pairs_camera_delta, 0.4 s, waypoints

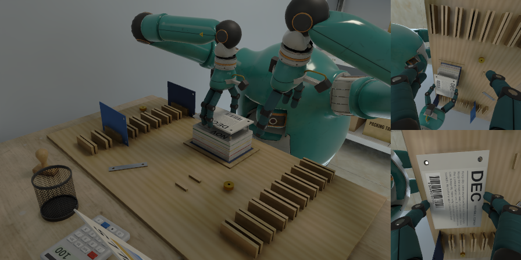R 76 -43 908, -4 88 47, -71 31 -63, 99, tips 0 -58 146, 12 58 147, -12 58 147. L 185 -36 697, -3 70 71, -65 53 -55, 115, tips 0 67 145, 12 -65 147, -12 -65 147. Base. Camera 512, 2 -88 -48

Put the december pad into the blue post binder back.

R: position x=+0 y=+2 z=+1 grip=-15 thumb thumb_x=+0 thumb_y=+21 thumb_z=+0 index index_x=+0 index_y=-16 index_z=+1 middle middle_x=+0 middle_y=-16 middle_z=+1 | L: position x=+0 y=+0 z=+0 grip=+1 thumb thumb_x=+0 thumb_y=+0 thumb_z=+1 index index_x=+0 index_y=+0 index_z=+0 middle middle_x=+0 middle_y=-1 middle_z=+0 | base forward=+0 left=+0 turn_left=+0.0
